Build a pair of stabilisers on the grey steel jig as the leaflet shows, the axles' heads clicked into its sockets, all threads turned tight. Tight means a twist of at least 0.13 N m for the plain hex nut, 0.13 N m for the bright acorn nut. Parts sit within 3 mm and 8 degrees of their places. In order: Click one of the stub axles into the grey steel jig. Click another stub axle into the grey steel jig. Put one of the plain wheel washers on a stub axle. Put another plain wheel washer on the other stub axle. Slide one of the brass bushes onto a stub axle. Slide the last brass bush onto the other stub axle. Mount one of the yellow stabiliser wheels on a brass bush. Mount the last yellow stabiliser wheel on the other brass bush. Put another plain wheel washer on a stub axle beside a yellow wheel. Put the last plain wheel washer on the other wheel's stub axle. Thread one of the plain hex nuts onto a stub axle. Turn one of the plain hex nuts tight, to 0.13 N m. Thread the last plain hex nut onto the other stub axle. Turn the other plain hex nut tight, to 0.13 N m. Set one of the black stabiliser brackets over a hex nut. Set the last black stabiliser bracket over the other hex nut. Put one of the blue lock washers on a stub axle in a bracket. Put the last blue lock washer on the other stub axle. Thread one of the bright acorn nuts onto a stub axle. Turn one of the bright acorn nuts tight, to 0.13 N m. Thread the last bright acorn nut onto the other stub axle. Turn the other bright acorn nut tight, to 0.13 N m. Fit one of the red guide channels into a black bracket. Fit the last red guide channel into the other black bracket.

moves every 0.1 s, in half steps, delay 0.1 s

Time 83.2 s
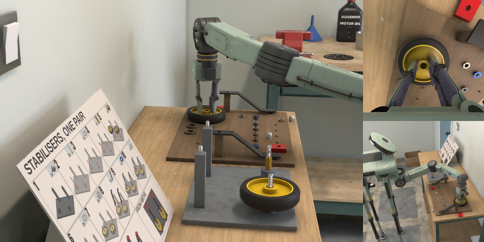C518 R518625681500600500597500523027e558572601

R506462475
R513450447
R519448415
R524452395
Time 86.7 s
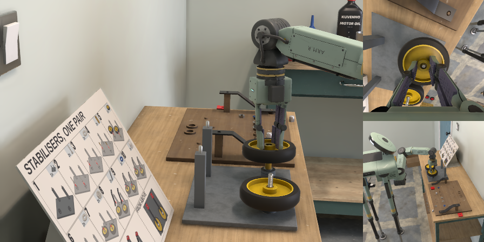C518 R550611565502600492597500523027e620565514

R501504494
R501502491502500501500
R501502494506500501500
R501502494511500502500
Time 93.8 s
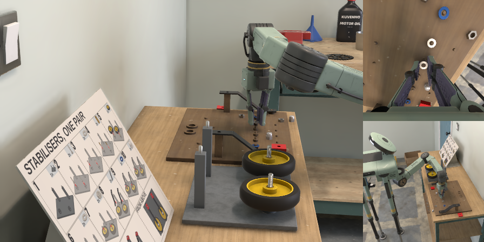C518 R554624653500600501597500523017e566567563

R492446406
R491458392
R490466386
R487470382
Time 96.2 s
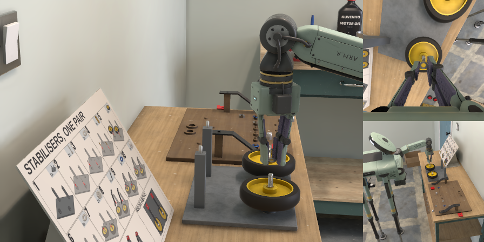C518 R545603521500600500597500523017e631567511

hold
hold
hold
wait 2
R502514501
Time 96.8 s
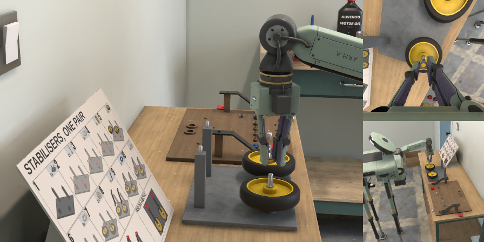C518 R545603521500600500597500523017e631567511

R502526501
R501530498
R500528500
R500522500
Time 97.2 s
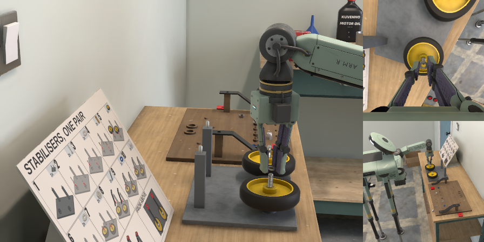C518 R545608521500600500597500523017e632569510

R500516500
hold
R500502500
hold
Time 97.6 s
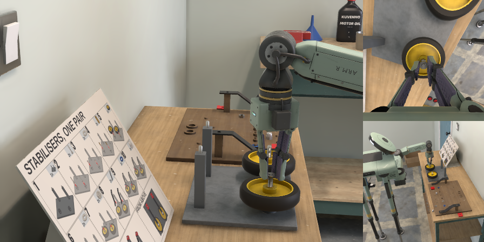C518 R545611521500600500597500523017e632571509

hold
R500512500
R500522500
R500520500
R500514500
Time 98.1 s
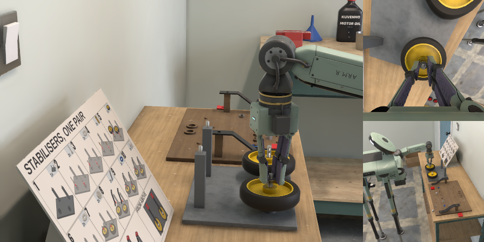C518 R545614521500600500597500523017e633572509

R500510500
R500508500
R500506500
hold
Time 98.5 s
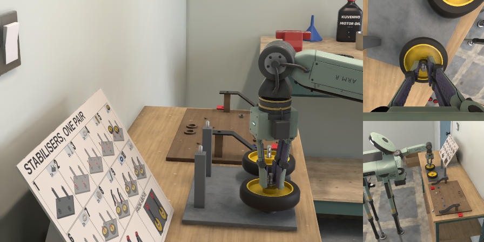C518 R545616521500600500597500523017e633573508

hold
hold
R500500500500500500510
hold
hold
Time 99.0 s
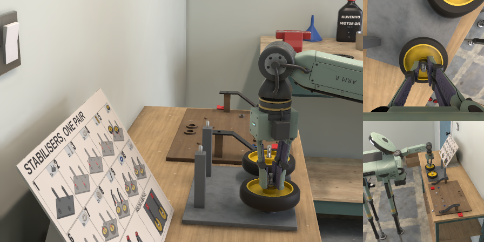C518 R545616521500600500597500523018e633574508

hold
hold
hold
R500492500
R500478500
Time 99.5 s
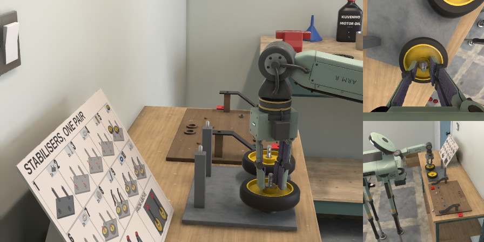C518 R545616521500600500597500523028e633574508

R500462500
R500454500
R502454524
R507464570
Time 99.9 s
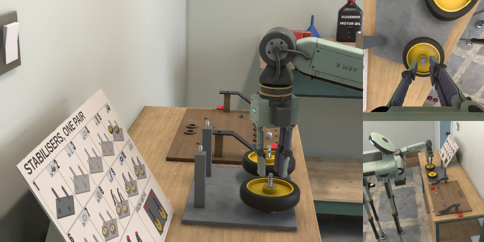C518 R545608522500600500597500523028e632570510

R510478607
R511492624
R511500631
R513504632
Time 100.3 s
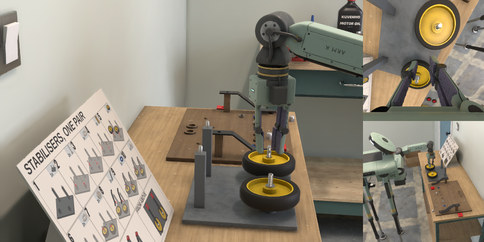C518 R547604544500600499597500523028e629565512

R514506630
R513508632e452470529
R511510631e434492528
R514510635e420504531
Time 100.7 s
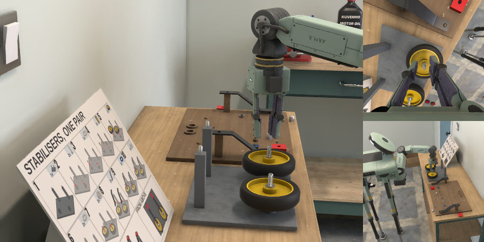C518 R549605572500600499597500523028e620560516

R512512629e416506538
R512514629e408510547
R513516632e408504559
R511516631e403514567
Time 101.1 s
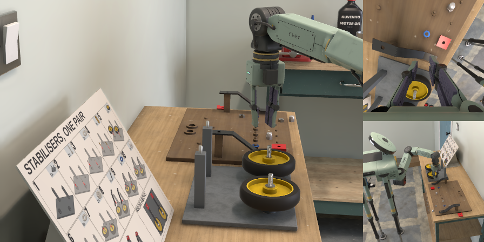C518 R551608600500600499597500523028e602560524

R513516632e405512578
R511520631e416504587
R511522628e416518596
R512522627e421520602
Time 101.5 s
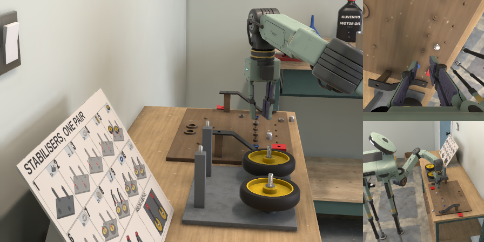C518 R553612628500600499597500523028e582561541

R512528627
R512530627
R510538618
R508544594
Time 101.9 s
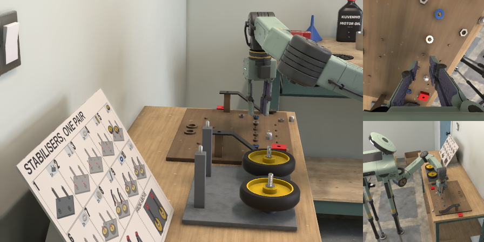C518 R555618655500600499597500523028e567563563

R503540560
R500524526
R499510506
R498504499
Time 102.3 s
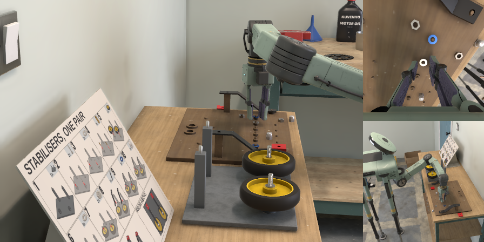C518 R555625666500600500597500523028e562565576

hold
hold
hold
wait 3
R500506500
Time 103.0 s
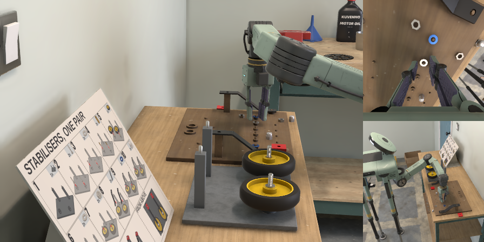C518 R555625666500600500597500523028e562566576

R500512500
R500514500498498499500
R500510500
R500508500
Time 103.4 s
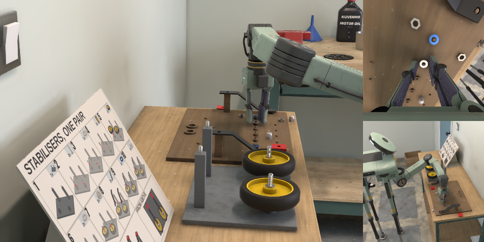C518 R555627666500600499597500524028e562567576

R500508500502500501486
R500506500
hold
hold
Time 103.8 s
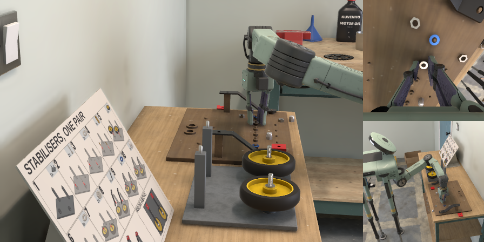C518 R555629666500600500597500524018e561567576

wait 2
R498500499500500500495
hold
R500500500
R500496500
R500490500
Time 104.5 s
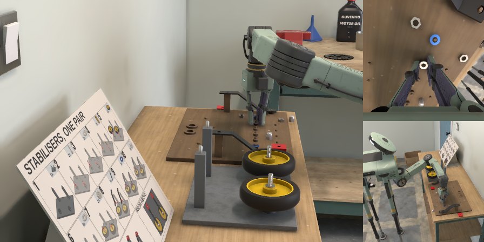C518 R555629666500600500597500524017e561567576

R500480500
R500470496
R498450466
R493434430
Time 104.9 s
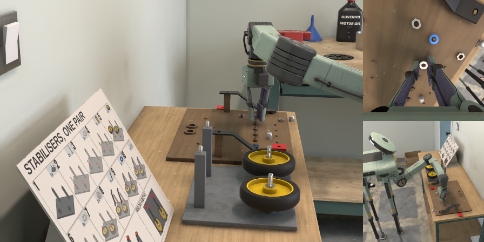C518 R555625666500600500597500524017e562565576

R493436400
R493448381
R490458370
R490464367
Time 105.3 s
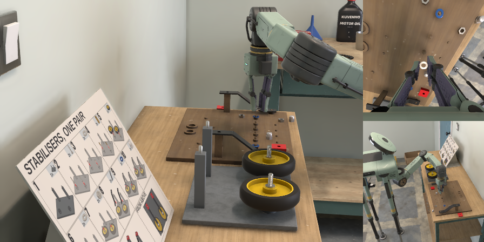C518 R554612647499600501597501524017e570562558

R490470370
R490474370497502498500e560526410
R489476369
R490480367e581510421
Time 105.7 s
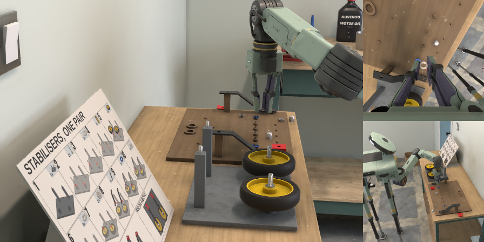C518 R553605618499600501597500523017e584565536

R491482365498500499500e593496428
R491484365e592498437
R489488364e595494448
R489494364e588502455
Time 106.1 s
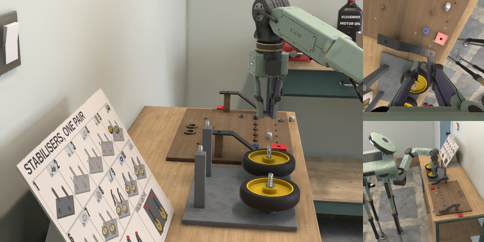C518 R552601590500600500597500523017e603567521

R490506382e576500467
R491518410e560494478
R495518450e537492490
R499512483
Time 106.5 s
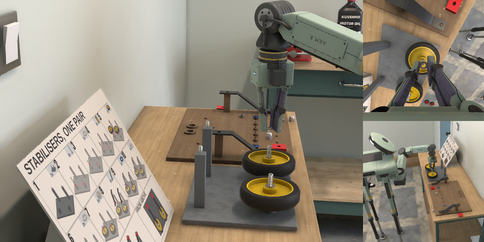C518 R550602566500600500597500523017e620566514

hold
hold
hold
hold
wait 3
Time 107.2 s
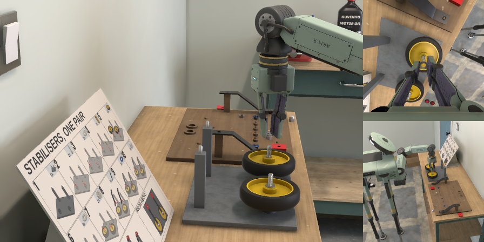C518 R550603563500600500597500523017e621566513

R500514500
R502528501502500501500
R502532501
R502528501
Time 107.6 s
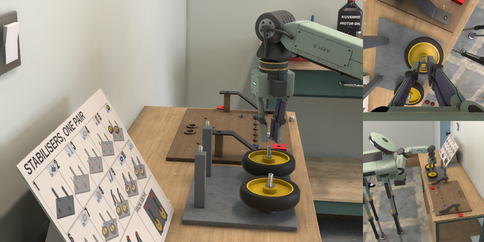C518 R550607564500600500597500523017e622568513

R500520500
R500514500
hold
R500502500
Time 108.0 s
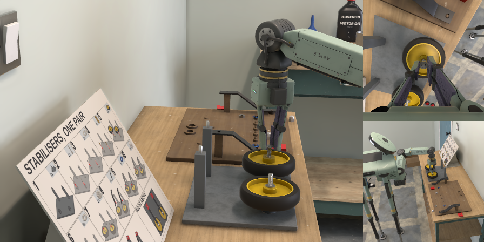C518 R550611564500600501597500523017e622570512

hold
hold
R500512500
R500522500
R500522500
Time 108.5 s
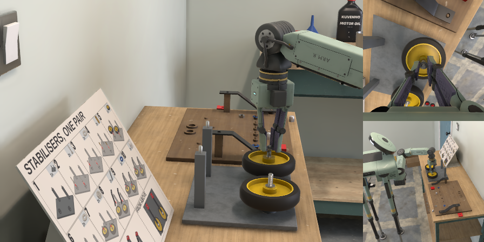C518 R550613564500600501597500523017e622571512

R500514500
R500510500
R500508500
R500506500
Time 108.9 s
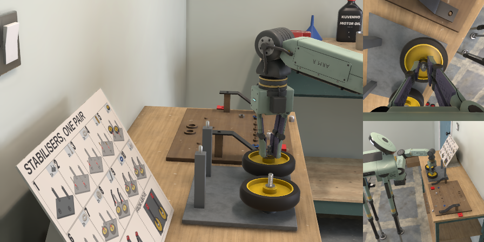C518 R550616564500600500597500523017e622572511

hold
hold
hold
R500500500500500500510
hold
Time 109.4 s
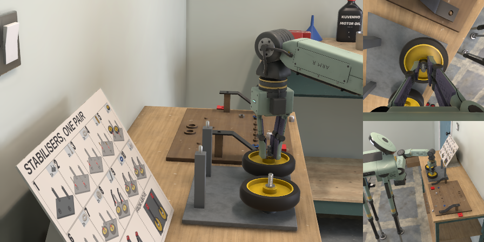C518 R550616564500600501597500523017e622573511

hold
hold
hold
hold
R500492500
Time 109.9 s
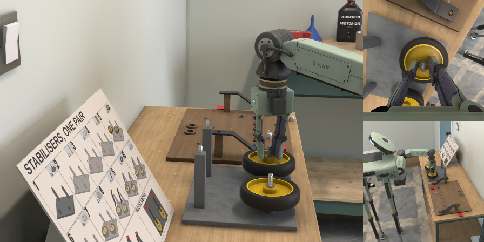C518 R550616564500600501597500523027e622573511

R500478500
R500464500
R500454500
R505454522500490500500
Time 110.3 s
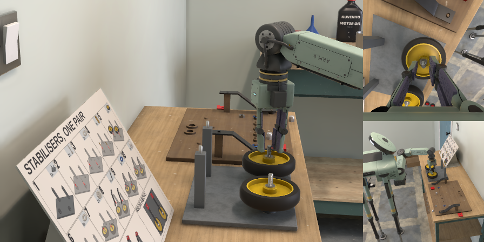C518 R550611564500600501597500523027e622571511

R517464564500474500500
R526480600498462499500
R530494619498454499500e457454537
R532502627500450500500e438478537
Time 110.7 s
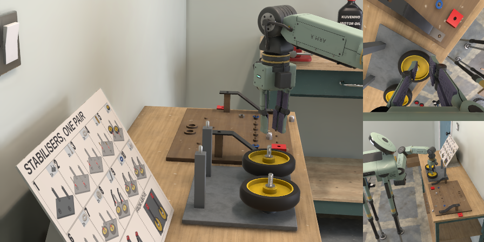C518 R554604579500600500590500543027e619562516

R532506625503450499500e422498539
R533510626503450499500e410506548
R534514629501450498500e401510559
R534516629500450500500e398512571
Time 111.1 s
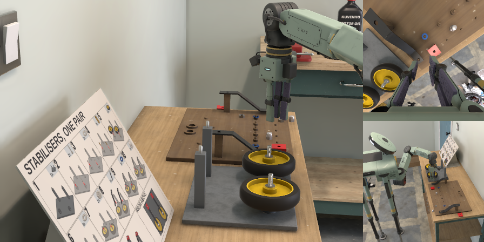C518 R560606606500600499569501572027e603559525

R531518629502450501500e400512584
R532520625503450499500e409512592
R533522626503450499500e416510603
R532524627503450499500e421514614
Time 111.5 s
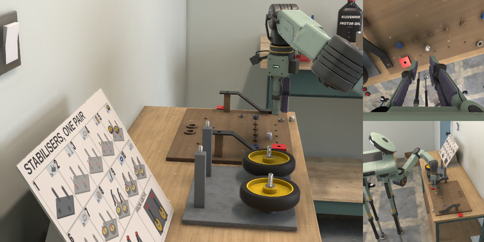C518 R566610633500600499538501592027e582560542

R531526626502450501500e433510621
R532532625502450501500e440518625
R531536622502452501500e454516625
R528544608503458499500e462532613
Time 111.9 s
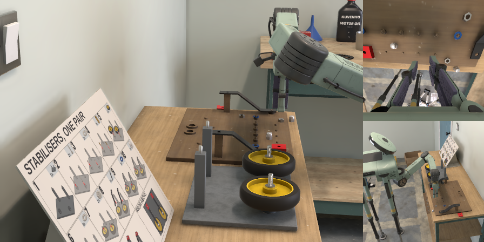C518 R572616659500600499503501600027e566563567

R522550586503466499500e473534587
R513544555503478499500e486524554
R504528524502490501500
R499512506
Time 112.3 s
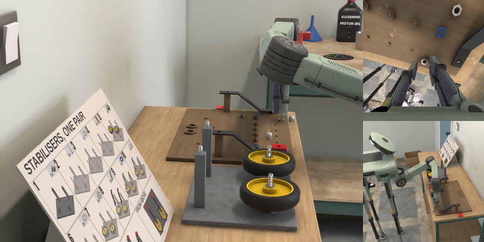C518 R576625676500600499482501598027e560568586

hold
hold
hold
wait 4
R501508498
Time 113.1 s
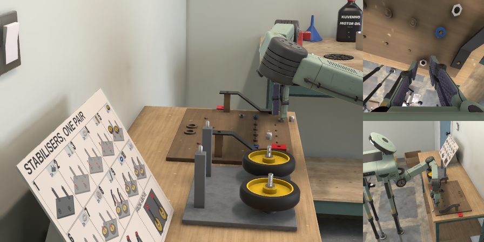C518 R576625676500600500481500598027e559568587

R501514498
R498514499
R498512499
R500510500
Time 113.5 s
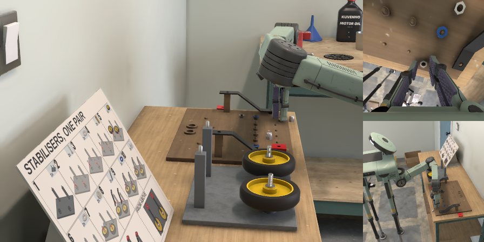C518 R576628675500600500481500598027e559569587

R500510500500500500480
hold
hold
hold
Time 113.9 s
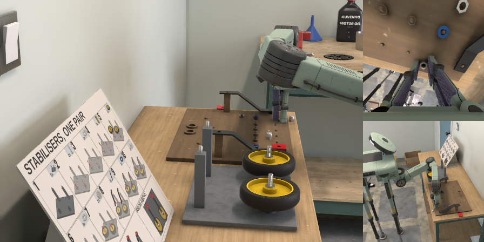C518 R576630675500600500481500598017e559570587

hold
hold
hold
hold
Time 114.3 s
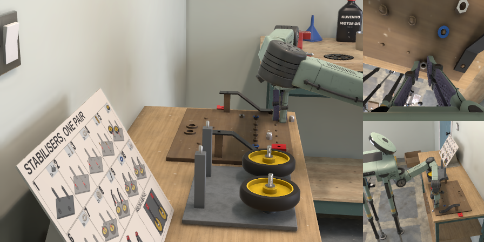C518 R576630675500600500481500598016e559570587

R500498500
R500492500
R499480497
R494464475500490500500
R488450451500476500500
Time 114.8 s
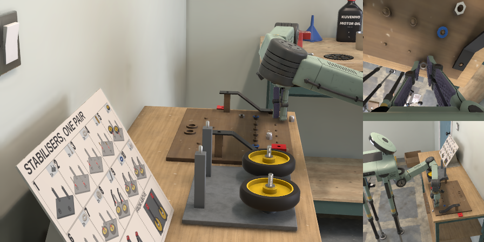C518 R576627675500600500481500598016e559569586

R482448421500462500500
R477454399500454500500e532480393
R474460386498448499500e541486380
R474466381499446497500e552488384
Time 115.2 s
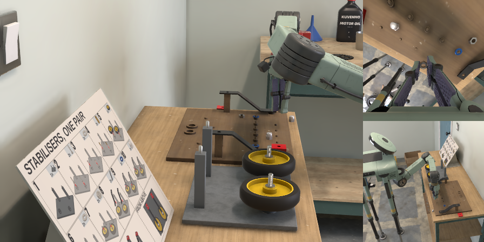C518 R572616657499600501454499589016e565564570

R472470380498444499500e561490385
R474474381498444499500
R472476380498444499500
R471478382498444499500
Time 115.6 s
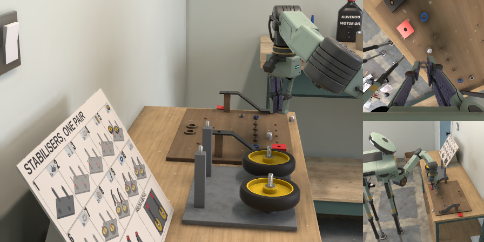C518 R567610631500600501422499562016e578562545

R471480382497444498500e581502418
R473480383498446499500e583506426
R472482377498444499500e587506434
R472482380498444499500e585504444
